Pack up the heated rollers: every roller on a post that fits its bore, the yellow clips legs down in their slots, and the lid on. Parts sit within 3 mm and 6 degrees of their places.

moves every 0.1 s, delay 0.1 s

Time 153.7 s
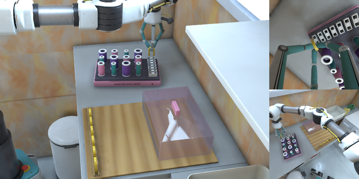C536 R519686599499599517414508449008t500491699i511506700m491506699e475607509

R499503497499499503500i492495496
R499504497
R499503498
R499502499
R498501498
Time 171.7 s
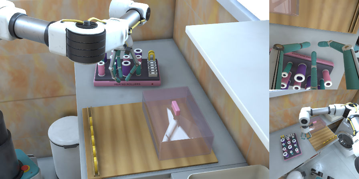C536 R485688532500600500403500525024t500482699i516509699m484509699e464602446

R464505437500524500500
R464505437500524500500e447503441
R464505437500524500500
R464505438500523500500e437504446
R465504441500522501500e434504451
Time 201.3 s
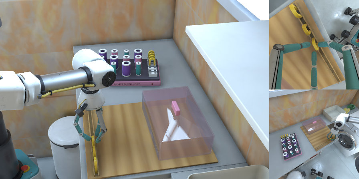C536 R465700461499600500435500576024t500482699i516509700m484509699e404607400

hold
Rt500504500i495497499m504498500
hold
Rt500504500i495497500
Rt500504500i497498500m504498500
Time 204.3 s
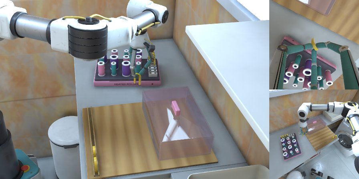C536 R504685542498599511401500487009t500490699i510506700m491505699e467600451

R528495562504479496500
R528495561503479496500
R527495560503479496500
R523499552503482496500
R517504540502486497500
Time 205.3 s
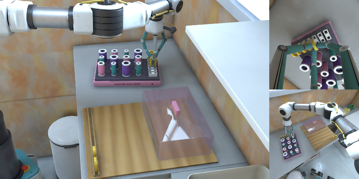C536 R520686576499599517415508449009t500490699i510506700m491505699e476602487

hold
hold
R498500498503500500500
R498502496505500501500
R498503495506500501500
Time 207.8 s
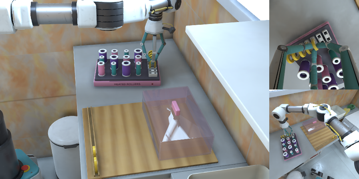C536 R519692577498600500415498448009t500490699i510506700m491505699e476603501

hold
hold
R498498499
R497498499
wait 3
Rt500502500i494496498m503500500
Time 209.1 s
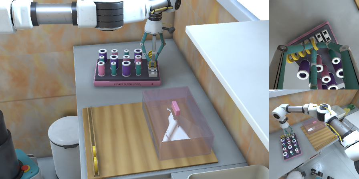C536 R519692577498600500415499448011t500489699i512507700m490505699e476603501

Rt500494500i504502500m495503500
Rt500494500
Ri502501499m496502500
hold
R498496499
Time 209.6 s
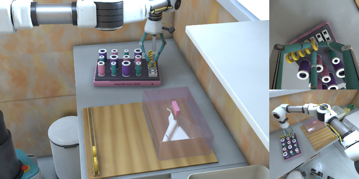C536 R519692577498600500415499448023t500482699i516509700m485509699e476603501

R497485497500501500500
R495474491500503499500
R489471475500508499500
R481475456500514500500e500485450
R475486442500518500500
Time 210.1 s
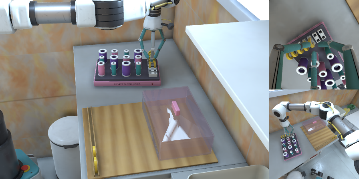C536 R518685573499600500412499453023t500482699i516509699m484509699e476600496

R472495435500520500500
R470502432500521501500
R470505432499522501500
R470505432499522501500
R470505432499521501500
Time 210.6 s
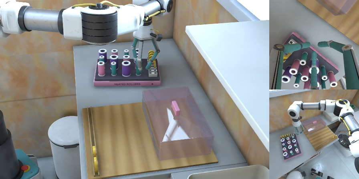C536 R507684546499600501402500480023t500482699i516509699m484509699e473597467

R470504432499521501500
R470505431499521500500
R470505432499522500500
R470505432499522500500
R470504432500522501500e451512441
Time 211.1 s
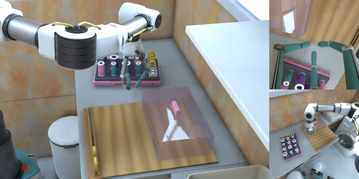C536 R495687518500600500401500510023t500482699i516509699m484509699e460601440

R470505432500521501500e446514444
R470505432500521501500e443516447
R470505432499521500500e440516452
R470505432499522500500
R470505432499522500500
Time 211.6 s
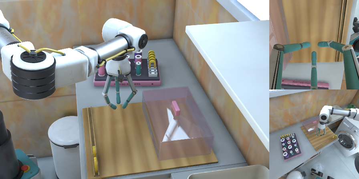C536 R484689490500600501408499540023t500482699i516509699m484509699e438606417

R470505432499522500500
R471505432499521500500e431507470
R472505433499521500500e431508475
R472505436500520500500e433508481
R476504446500517500500
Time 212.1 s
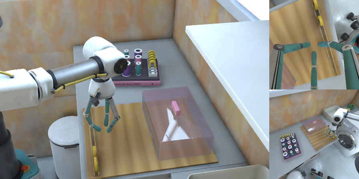C536 R473692461500600500425500566023t500482699i516509699m484509699e410610402

R481502458500513500500
R489501475499508500500
R494500488
hold
hold
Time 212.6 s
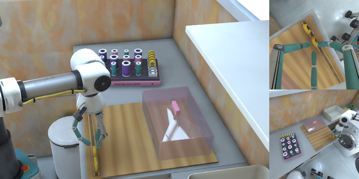C536 R467693448500600500435500576023t500482699i516509699m484509699e393610398

hold
hold
hold
R500499502
R501500502
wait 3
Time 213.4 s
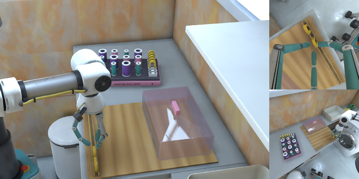C536 R467693448500600500435500576023t500482699i516509699m484509699e393610398

hold
R500505502
R500512502e503506501
R500517503
R500517503
R500512502
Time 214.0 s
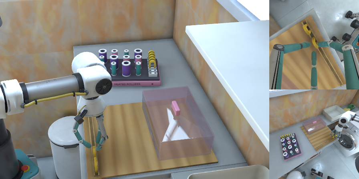C536 R467697448500600500435500576023t500482699i516509699m484509699e394611398

hold
R500501501500500500500
hold
hold
Rt500505500i496498500m504498500
hold
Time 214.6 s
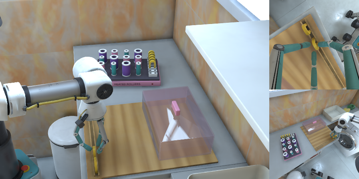C536 R467700448500600500435500576023t500482699i516509699m484509699e395611398

Rt500505500i496498500m504498500
Rt500505500i496498500m504498500
Rt500505500i496498500m504498500
Rt500505500i496497500m504498500
Rt500501499i498498499m502499499
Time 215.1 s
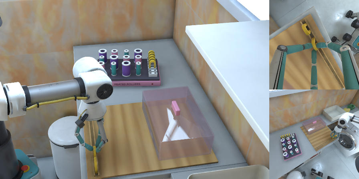C536 R467700448500600500435500576011t500490700i511507700m490506700e395611398

Rt500504498i494496497m505498498
R500492502t500503498i493496497
R501480504500499500500t500505499
R505471514501495500500t500504499m504499499e511498502
R512468530501490500500e527497505
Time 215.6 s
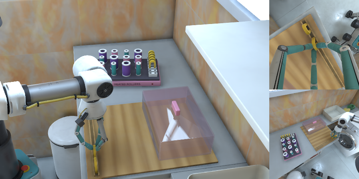C536 R468698448500600500435500576008t500491699i511507699m492504699e395611398

R519472547502485500500i494495498m504500499e544499510
R525481558502481500500e557497515
R527489564502479500500e563498520
R528493566503478500500e564497524
R528495567503478499500i494494497m504501499
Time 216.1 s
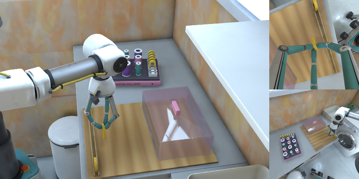C536 R475688466499600502421498561007t500492699i511507700m492504699e412610402

R527496566503478499500
R527495566503478498500
R527495566503478498500
R527495566503478498500
R527495567503478498500
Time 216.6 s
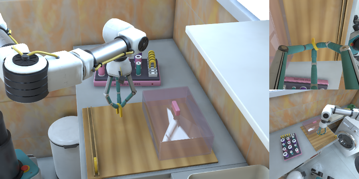C536 R487687493499600506406497534007t500492699i511507699m493504699e437606416

R527495567503478498500
R527496566504478498500
R526496565504479497500
R526495566504479497500e537490552
R526495566503478497500e534489554
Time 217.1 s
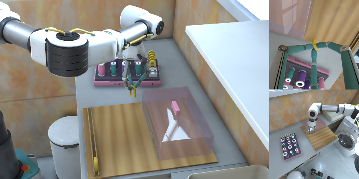C536 R499686521499600510400498503007t500492699i511507699m493504699e457602436

R527494566503478497500
R527495565503478496500
R527495565503479496500
R526495565503479496500
R526496564503479496500
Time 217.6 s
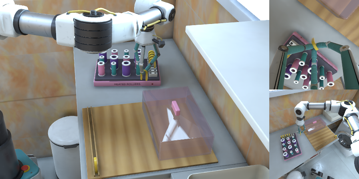C536 R510684548499599513404502472007t500492699i511507699m493504699e470598460

R522499556503481496500
R517505543503486497500e508504543
R510507527502491498500
hold
hold
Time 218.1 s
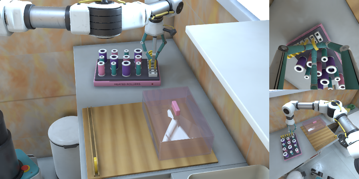C536 R520685569499599516414507450007t500492699i511507699m493504699e475599481

hold
R498499500
hold
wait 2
R498498499
R497497499
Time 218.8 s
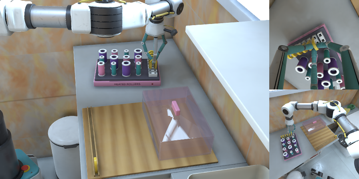C536 R520686570499599517414508449007t500492699i511507699m493504699e476599482

hold
hold
R498498499
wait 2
R498501499502499500500
R498504498504499500500
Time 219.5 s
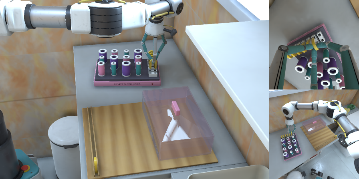C536 R520686570499599517414508449007t500492699i511507699m493504699e475599482

R498505497
R499504497503499500500
R498502499
R498501499
R498501498
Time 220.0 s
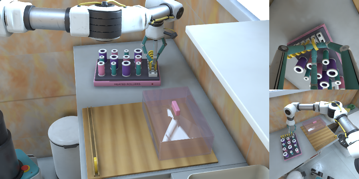C536 R520688569498598520415510448007t500492699i511507699m493504699e475601479

hold
R498500498
R498500499499500500500
R498500501497500500500
R499501503495500500500
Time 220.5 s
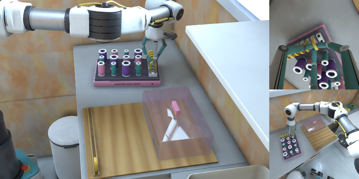C536 R520688569498598520415509448007t500492699i511507699m493504699e475601478

R499501506493500500500
R498501507491500500500
R498502508489500499500
R498503509488500499500
R498505509489500499500t500502500i492495498m503501500
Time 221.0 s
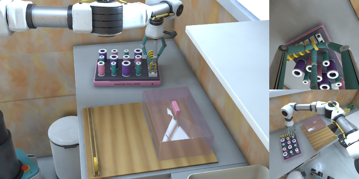C536 R520690570498599511415504447007t500492699i511507699m493504699e476600487

R498506507490500499500
R498504504t500503499i493496498m503498499
hold
hold
hold
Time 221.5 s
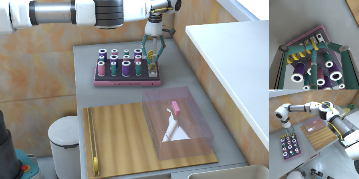C536 R519692572499600499415498447006t500492699i511507700m493503699e476600497

Rm504501499
hold
Rt500501500i497497499m502500500
Rt500499500i500499500m500499500
Ri501500500m499500500
Rt500498500i501501500m498501500
Rt500498500i502501500m497502500
Rt500497500i502502500m497502500
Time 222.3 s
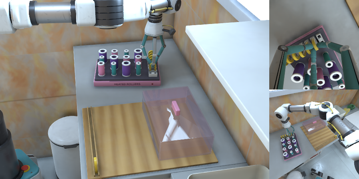C536 R520692572499600498415498447009t500491699i513508700m492503699e476600497

Rt500492500i505503499m494504500
Ri503501499m495504500
Rm496504501
Ri500499500
R498492499500501500500
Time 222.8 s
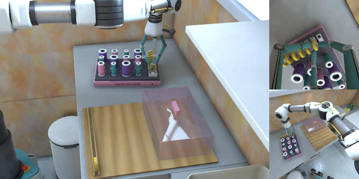C536 R520692572499600498415498447023t500482699i517510699m485508699e476600497

R497480497
R493472485500504500500
R486471468500509500500
R480479450500515500500
R477489440500518500500
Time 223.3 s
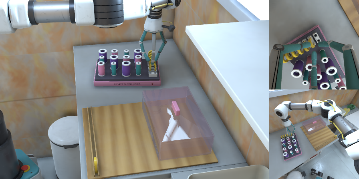C536 R518685568499600499413499451023t500482699i516509699m485509700e476597491

R475498435500519500500
R474503434499520500500
R473504433499520500500
R473504433499520500500
R473504433500520500500
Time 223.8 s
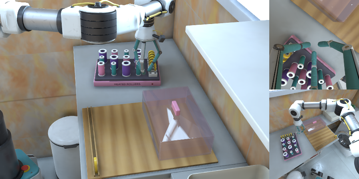C536 R509684542500600499403499476023t500482699i516509699m485509700e471596463

R473504434500520500500
R473504434500520500500
R473504433500520500500
R473504433500520501500
R474504433499520501500e452517447
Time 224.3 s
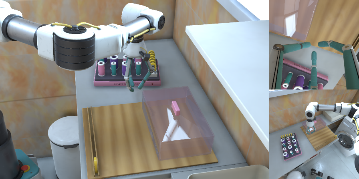C536 R499686515500600500400500504023t500482699i516509699m485509700e458601436

R473504433499520500500e448520450
R473504434499520500500
R473504434500520500500
R473505434500520500500e439519461
R474504434500520500500
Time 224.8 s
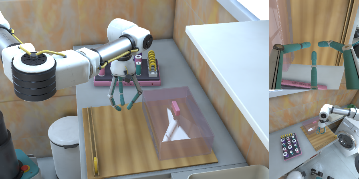C536 R488688487500600500405500532023t500482699i516509699m485509700e436608415

R474504434500520500500
R473504433500520500500e435513474
R473504433499520500500e436510478
R474505434499520500500e439509483
R475504435499519500500e442506487
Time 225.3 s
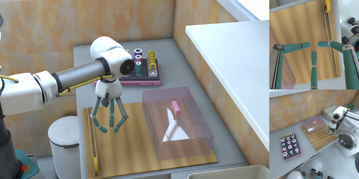C536 R478691459500600500418500558023t500482699i516509699m485509700e409614402

R477504442500517500500e449504491
R481505454500514500500e462503495
R487504469500510500500e474502497
Re488502499
R497501494
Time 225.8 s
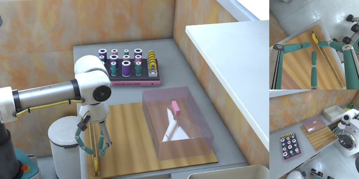C536 R470693437500600500433500575023t500482699i516509699m485509700e389616398

R499500499
hold
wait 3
R500499502
R501499502
hold
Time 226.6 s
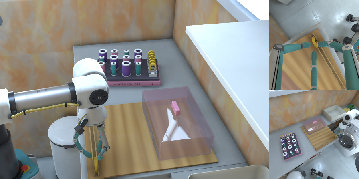C536 R469693435500600500435500576023t500482699i516509699m485509700e388616398

R501499502
hold
hold
hold
R499505501
R499512502
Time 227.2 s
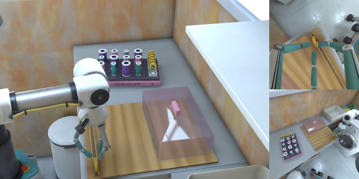C536 R470694435500600500435500576023t500482699i516509699m485509700e388616398

R499516502
R499516502
R499511501
hold
hold
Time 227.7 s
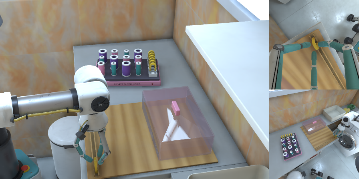C536 R469699436500600500435500576023t500482699i516509699m485509700e389617398

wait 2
Rt500504500i496498500m505497500
hold
Ri496498500m505497500
Rt500504500i496498500m505497499
Ri496498500m505497500
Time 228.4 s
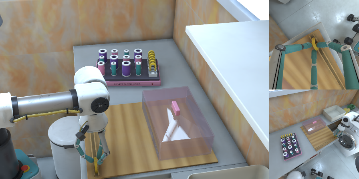C536 R469700436500600500435500576015t500486699i513507699m489506700e388617398

Rt500504500i496498500m505498500
Rt500504500i500500499m500501500
Rt500504500i500500499
Rt500505500
Rt500500499i498498499m503499499
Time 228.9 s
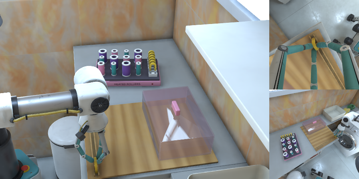C536 R469700436500600500435500576009t500491699i512508700m492505700e388617398

Rt500502499i493495498m507496498
hold
R500492503t500503499i493497498m504498499e504502501
R501480505i494498498m503500499e504499500
R506470516500496500500t500503499m503501499e514497501
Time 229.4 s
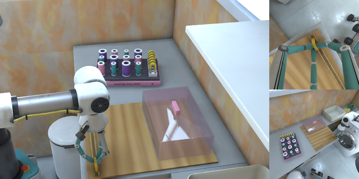C536 R469699436500600500435500576006t500492699i512506699m494502699e388617398

R512467533501490500500i495496498m504501499e528495503
R519473550501484500500e544494506
R524482562502481500500e553495509
R526490567502479500500e559495513
R527494569503478500500i494497498m504498498e561495517
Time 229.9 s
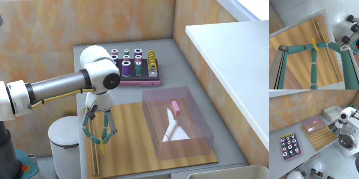C536 R475689449500600501425499566006t500493699i512507700m494503699e400615400

R526495570503478499500e562494522
R526495570503478499500e562492526
R526495570503478499500
R526495570503478499500
R526495569503478498500
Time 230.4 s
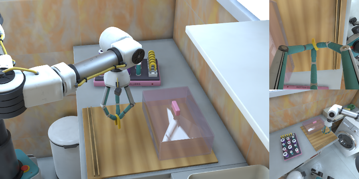C536 R486687478499600505408498539005t500493699i512507699m494502699e426612409

R526495569503478498500
R526495569503478498500
R525495570504479498500i495496498m504500499
R525496569504479497500
R525495569504479497500
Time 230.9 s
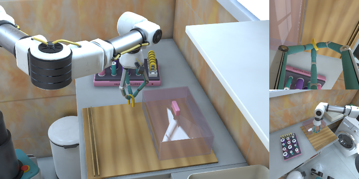C536 R498686506499600508400498509005t500493699i512507699m494502699e449604426

R525495569503478497500
R525495569503478497500
R525495569503478496500
R525495569504479496500
R525495568504479496500
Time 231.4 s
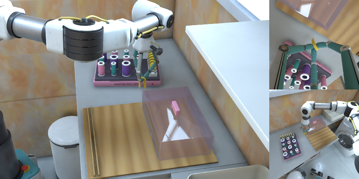C536 R509684535499599512402502478006t500493699i512507700m494502699e466599449

R524496568503479496500e522491563
R521499560503481496500e517492558
R516504546502486497500
R510507529502491498500
hold
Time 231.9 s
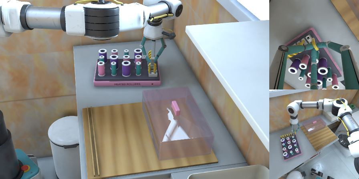C536 R518684561499599516412507452006t500493699i512507700m494502699e474596474

R502502505501498499500
hold
R498499500500500499500
hold
hold
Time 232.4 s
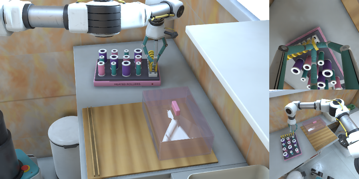C536 R520686565499599517415508449006t500493699i512507700m494502699e475597477

R498500498502500500500
R497501498503500501500
R497503497
R498503498
R498502498501500500500
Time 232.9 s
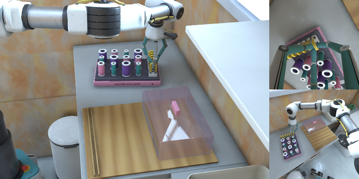C536 R520687564499598519414509449006t500493699i512507700m494502699e475597476

hold
R498500498m504501499
R499500498
R499500499499500500500i494497498m504498499
R499500500498500500500
